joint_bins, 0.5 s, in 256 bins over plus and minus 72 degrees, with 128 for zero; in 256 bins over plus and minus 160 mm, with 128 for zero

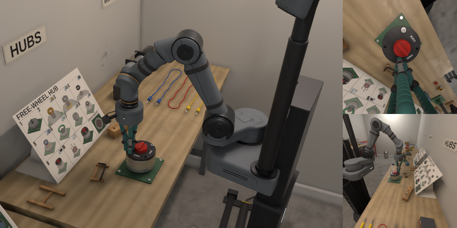R joints -63 45 20 116 -13 51 83, 432 240 112, 0 0 -100, -98 -22 0, 12. Torso joints 778. Base. Camera -206 1168 1013, 38 -75 -55, -87 -49 7

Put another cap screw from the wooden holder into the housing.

119 141 131 122 127 131 215 14 128 128 128 128
